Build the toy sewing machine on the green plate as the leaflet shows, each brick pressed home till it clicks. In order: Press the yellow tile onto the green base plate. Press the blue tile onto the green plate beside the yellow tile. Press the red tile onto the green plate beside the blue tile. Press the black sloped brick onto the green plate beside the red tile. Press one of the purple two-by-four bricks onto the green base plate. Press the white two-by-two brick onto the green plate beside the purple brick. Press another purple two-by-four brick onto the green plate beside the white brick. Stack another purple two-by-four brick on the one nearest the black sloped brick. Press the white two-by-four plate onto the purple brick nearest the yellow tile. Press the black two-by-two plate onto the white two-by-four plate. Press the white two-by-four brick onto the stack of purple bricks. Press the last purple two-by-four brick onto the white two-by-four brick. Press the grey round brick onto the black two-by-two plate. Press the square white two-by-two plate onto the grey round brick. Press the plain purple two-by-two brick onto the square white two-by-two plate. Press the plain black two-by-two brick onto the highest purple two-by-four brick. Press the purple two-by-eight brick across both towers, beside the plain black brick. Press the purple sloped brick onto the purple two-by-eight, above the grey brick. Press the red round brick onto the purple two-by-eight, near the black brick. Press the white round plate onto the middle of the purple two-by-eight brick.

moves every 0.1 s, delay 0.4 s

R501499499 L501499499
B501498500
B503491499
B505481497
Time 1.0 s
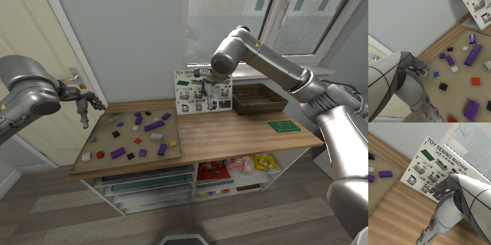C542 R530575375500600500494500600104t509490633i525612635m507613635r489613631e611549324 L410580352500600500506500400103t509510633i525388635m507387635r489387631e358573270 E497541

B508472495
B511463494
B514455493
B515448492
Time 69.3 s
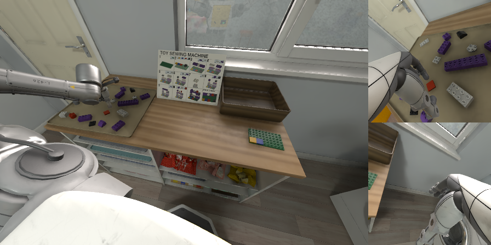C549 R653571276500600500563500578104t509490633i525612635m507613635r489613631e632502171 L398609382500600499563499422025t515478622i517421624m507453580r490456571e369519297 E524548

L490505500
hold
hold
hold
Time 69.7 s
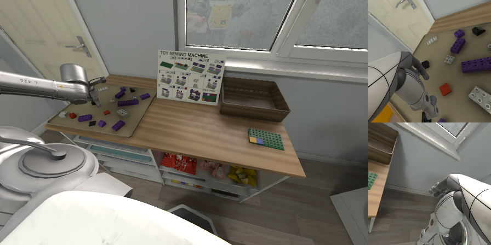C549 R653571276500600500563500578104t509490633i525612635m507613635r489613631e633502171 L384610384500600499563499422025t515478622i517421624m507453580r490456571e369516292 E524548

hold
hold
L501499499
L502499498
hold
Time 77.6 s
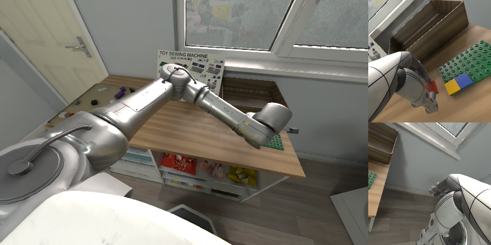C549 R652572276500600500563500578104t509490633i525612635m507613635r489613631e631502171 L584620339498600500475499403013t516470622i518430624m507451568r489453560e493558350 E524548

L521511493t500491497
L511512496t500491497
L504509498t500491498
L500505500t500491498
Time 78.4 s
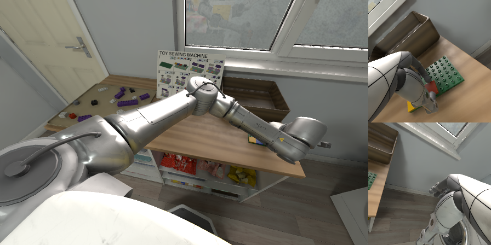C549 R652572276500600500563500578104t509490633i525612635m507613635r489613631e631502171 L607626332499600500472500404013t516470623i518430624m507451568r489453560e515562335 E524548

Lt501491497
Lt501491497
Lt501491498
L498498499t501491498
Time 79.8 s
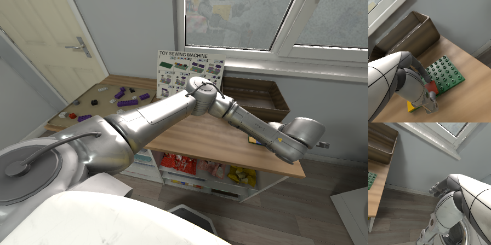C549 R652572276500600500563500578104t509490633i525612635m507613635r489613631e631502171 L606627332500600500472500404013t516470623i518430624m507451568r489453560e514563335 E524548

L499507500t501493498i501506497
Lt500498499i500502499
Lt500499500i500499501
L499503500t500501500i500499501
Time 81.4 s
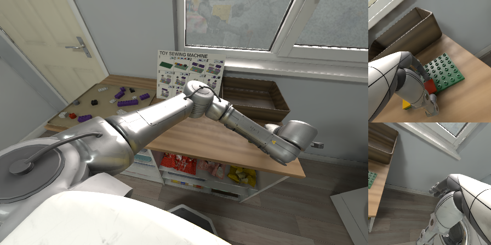C549 R652572276500600500563500578104t509490633i525612635m507613635r489613631e631502171 L606630333505600499476500403021t515475623i518425623m507451568r489453560e512567336 E524548

L499496499500500503500t502491499i501509499
L500498499501500504500t501494500i501508500
L500499499501500503500t501495500
L499501499500500502500t500496500i500505500
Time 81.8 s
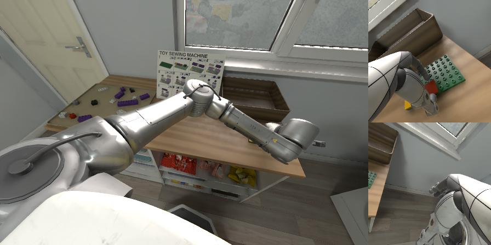C549 R652572276500600500563500578104t509490633i525612635m507613635r489613631e631502171 L606628333505600499476500403020t516474623i518423624m507452570r489455562e512565336 E524548

L499503500t500497499i500503498
L499505500t500499500i500502500
L499507499t500499500i500502500
L498508499t500496499i501504499m500500499r500500499
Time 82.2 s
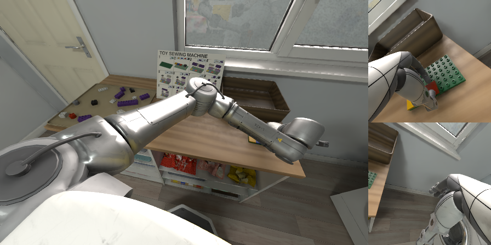C549 R652572276500600500563500578104t509490633i525612635m507613635r489613631e631502171 L606627333501600500476500403006t517466622i518433624m507453580r490456571e514563335 E524548

L498509499t500493498i501507497m500500496r500500497
L498511499t500493498i501506498
L498512500t500496500m500500496r500500497
L499511501m500500497r500500497
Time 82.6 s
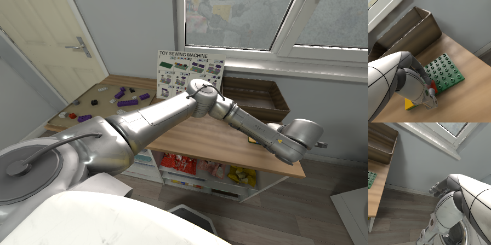C549 R652572276500600500563500578104t509490633i525612635m507613635r489613631e631502171 L606629333500600500476500403002t517463622i519436623m507453580r490456571e515565334 E524548

L499511501t499499502i499499502m500500497r500500497
Lt499500502m500500497r500500497
Lt499500502m500500497r500499497
L498510500t499500502i499497502m500500497r500499497
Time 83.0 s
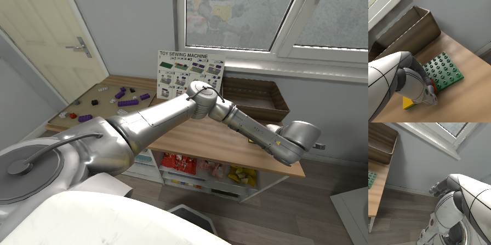C549 R652572276500600500563500578104t509490633i525612635m507613635r489613631e632502172 L607631333501600500476500403000t519457619i520443619m507453575r490456568e515566335 E524548

L498504500t499500502m500499498
L498499500t499500502m500499498r499499498
L499497500t499500502i499498502m500499499
L498494500t499501501r500499499
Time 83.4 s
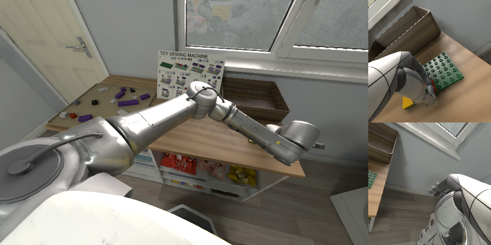C548 R653572277500600500563500578104t509490633i525612635m507613635r489613631e633502172 L607631333501600499476500403000t519458619i520444619m507453571r490456564e516566335 E524548

L498489499t499505501i499494502m500500502r500500502e502491500
L498484499t497514501i498486502m500500505r500501506
L499481499t497519502i498481502m499500506r500502509
L499482500t497515501i498485501m499500507r500502507
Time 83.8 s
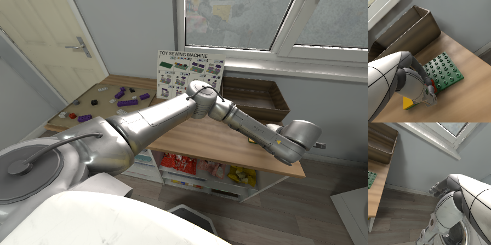C549 R652572276500600500563500578104t509490633i525612635m507613635r489613631e631502171 L606630333500600499476499403000t519458620i520442621m507452569r489455561e515566334 E524548

L499488500m500500506r500501505
Lm500501505r500500502
hold
hold
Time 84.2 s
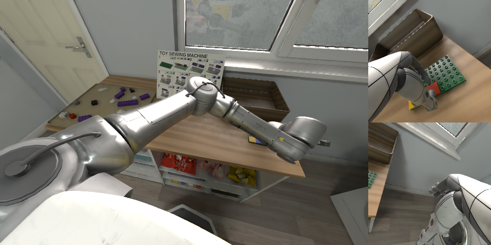C549 R652572276500600500563500578104t509490633i525612635m507613635r489613631e631502171 L606625332500600500476500403013t516470622i518428623m507452573r489456567e515562335 E524548

hold
Lt499503503i500496504m500500504
Lt497511510i502485511m499494524
Lt495523511i504475511m499470546
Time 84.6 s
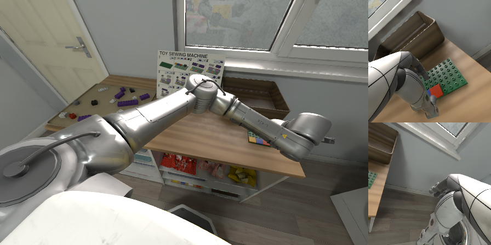C549 R652572276500600500563500578104t509490633i525612635m507613635r489613631e631502171 L606622333500600500476500403025t515478622i517420624m507453580r489457571e515561336 E524548

Lt495526507i508477506m500443547
Lt497520501i506484501m501443529
Li505492499m502466507
Lt499504499m501485500
hold
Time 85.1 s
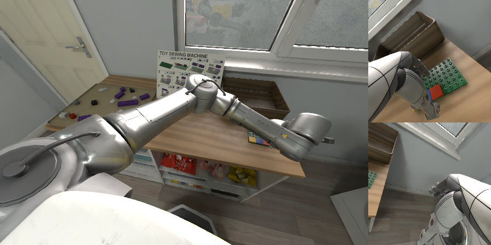C549 R652572276500600500563500578104t509490633i525612635m507613635r489613631e631502171 L606622333500600500476500403060t511494634i519399635m505438618r489457571e515561336 E524548

Lt500501500
hold
L499497499t501496501i500504501m500503501
L499489499t501492501i500508501m500506500
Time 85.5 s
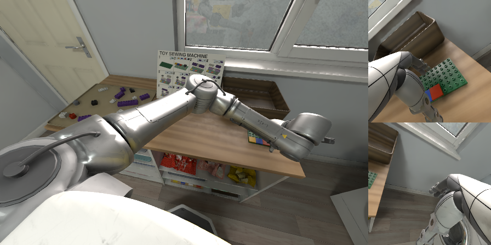C549 R652572276500600500563500578104t509490633i525612635m507613635r489613631e631502171 L606622332500600500476500403103t509509633i526387635m507390635r489457571e515561336 E524548

L496481501t502490500i500511500m500509500
L482481509501498500500t502490500i500510500m500510500e486490512
L466486519501496500500t502490500i500510500m500511500e473492521
L455494525500495500500t502490500i500510500m500511500e465496525
L450499527499494500500t502490500i500511500m500511500e460500525
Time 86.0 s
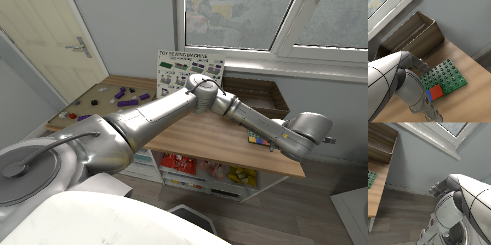C549 R652572276500600500563500578104t509490633i525612635m507613635r489613631e631502171 L606621332500600500476500403098t509506634i526392636m507391636r489457571e515560336 E524548

L448503527499493501500t502489500i500511500m500511500e457502523
L448503528500493501500t502490500i500511500m500511500e458503520
L449502528500494501500t501492500i500505500m500505500e456502518
L449501528500494501500t500498500i500504500m500505500e454500516
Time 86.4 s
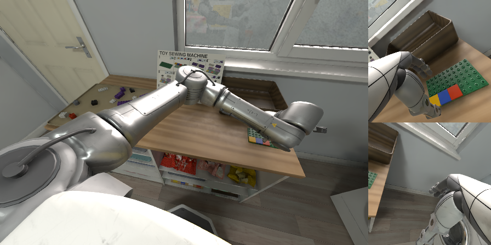C549 R652572276500600500563500578104t509490633i525612635m507613635r489613631e631502171 L595615339501600501481501402072t511493634i526406636m507404635r489457571e505556344 E524548

L448501528500493501500t500498500m500503500e455500513
L448500527500493500500t500499500i500503500m500502500e453498511
L449499527500494500500t500493499i500505499m500504499r500500497e452496509
L449498527500494501500t500499500i500501500m500501500r501500500e453495506
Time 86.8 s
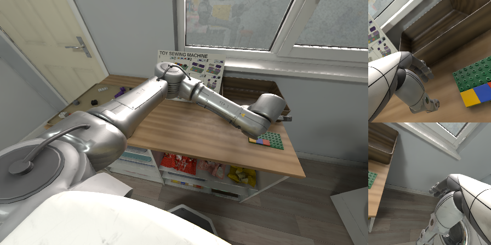C549 R652572276500600500563500578104t509490633i525612635m507613635r489613631e631502171 L574616351501600500490500401047t513481634i526418636m507417635r489457571e486557353 E524548

L449498527500494501500i500499500r500500501e454496503
L449497527500493500500e455494501
L449498526500493500500m500499500e454496498
L449497526500494501500e455493496
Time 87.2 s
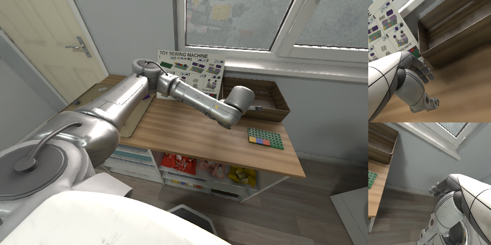C549 R652571276500600500563500578104t509490633i525612635m507613635r489613631e631502171 L553616362501600500499500400041t514478634i526422635m507420635r489457571e465556358 E524548

L449496527500494501500e457491494
L449499527500494501500e458493492
L449496527500493500500e459493490
L449496526500493500500e461492489
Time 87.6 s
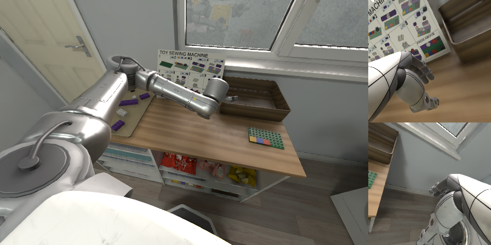C549 R652571276500600500563500578104t509490633i525612635m507613635r489613631e631502171 L532615374501600500509500400041t514478634i526421635m507421635r489457572e445554358 E524548

L449497526500494500500e462491488
L449497527501494500500e464490486
L449496527501493500500
L449497527500493500500
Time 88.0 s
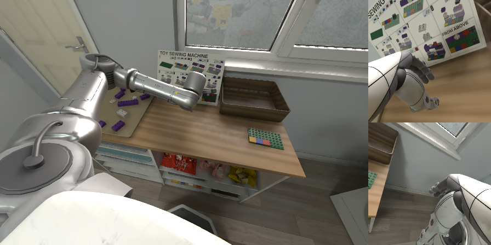C549 R653572276500600500563500578104t509490633i525612635m507613635r489613631e632502171 L511615385500600500517500401041t514478634i526421635m507420635r489457572e426551355 E524548

L450496527500494500500
L450496527501494500500
L450496526501494500500e479491486
L449497526500494501500e483492488
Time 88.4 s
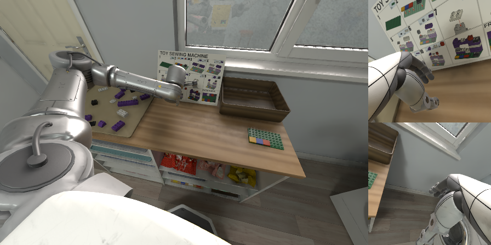C549 R653572276500600500563500578104t509490633i525612635m507613635r489613631e632502171 L490614397500600500526500404041t514478634i526421635m507420635r489457572e411547348 E524548

L449496527500493501500e485494489
L450496527501493500500e487496490
L450497526501494500500e489496491
L450496526501494500500
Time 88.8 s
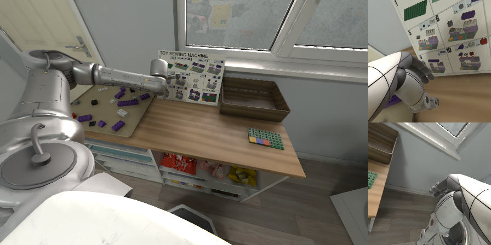C549 R653572276500600500563500578104t509490633i525612635m507613635r489613631e632502171 L469612408500600500535500406041t514478634i526421635m507420635r489457572e400543342 E524548

L450496526501494500500
L450496526501494500500
L451496526501494501500
L452496526501495501500
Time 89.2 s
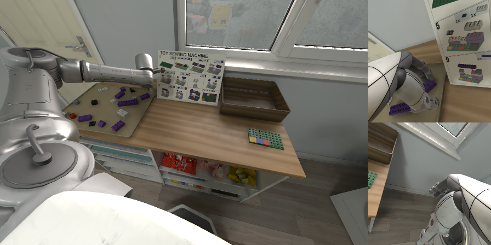C549 R653572276500600500563500578104t509490633i525612635m507613635r489613631e632502171 L448611420500600500543500410041t514478634i526421635m507420635r489457572e394541337 E524548

L456498523e503501503
L461499520
L469500516
L476502512
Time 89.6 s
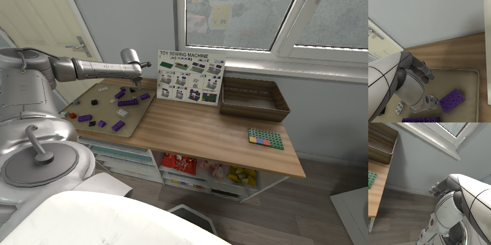C549 R653572276500600500563500578104t509490633i525612635m507613635r489613631e632502171 L427610432500600500551500414041t514478634i526421635m507420635r489457572e392541335 E524548

L485504508
L492505504
L497503501
hold
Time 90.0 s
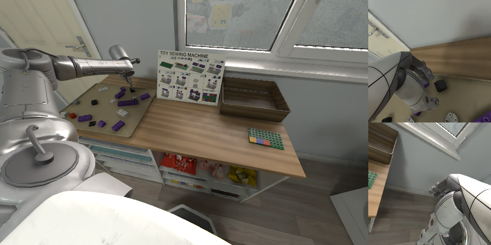C549 R653572276500600500563500578104t509490633i525612635m507613635r489613631e632502171 L410610441500600500553500415041t514478634i526421635m507420635r489457572e392542336 E524548

hold
hold
hold
L501499499
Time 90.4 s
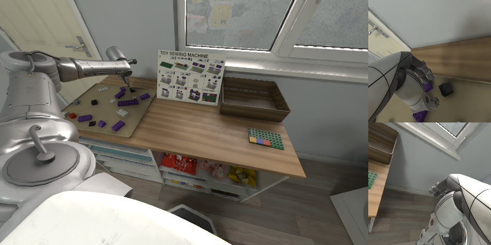C549 R653572276500600500563500578104t509490633i525612635m507613635r489613631e632502171 L406612443500600500553500415041t514478634i526421635m507420635r489457572e393543336 E524548

hold
L501498498
hold
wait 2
L501504503t500498500i500501500m500501500
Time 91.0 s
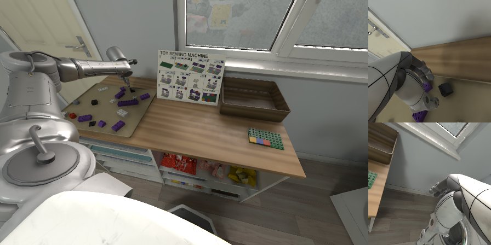C549 R653572276500600500563500578104t509490633i525612635m507613635r489613631e632502171 L406612443499600500553501415041t514478634i526421635m507420635r489457572e393543337 E524548

L501511507t501492499i500504499m500504499r500500498
L502519509499500499500t500498500i500501500m500501500r500500499
L502523510t500501500
L501524507m500499501r500500501
L500521503t500500501i500501500m500501500
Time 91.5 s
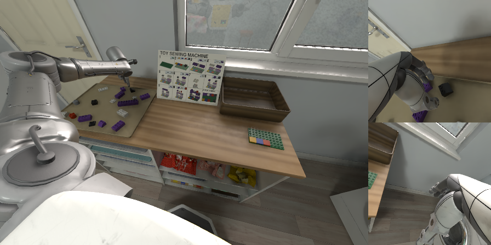C549 R653572276500600500563500578104t509490633i525612635m507613635r489613631e632502171 L406612444499600501553501415041t514478634i526421635m507420635r489457572e394544337 E524548

L500515500t501496500i500505500m500505500
L500510499m500505500
L500505499t501495500i500505500m500505500
L500501499i500505500m500505500
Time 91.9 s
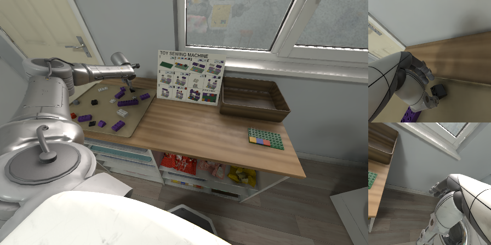C549 R653572276500600500563500578104t509490633i525612635m507613635r489613631e632502171 L407622448501600499553499415038t514476634i526422635m507421635r489457571e398550341 E524548

Lt500501500i499500500m500501500
Lt501488497i499505499m500506498r500500498
Lt502474491i498511496m499511495r500500497
Lt504465487i498516495m499516493r500500497
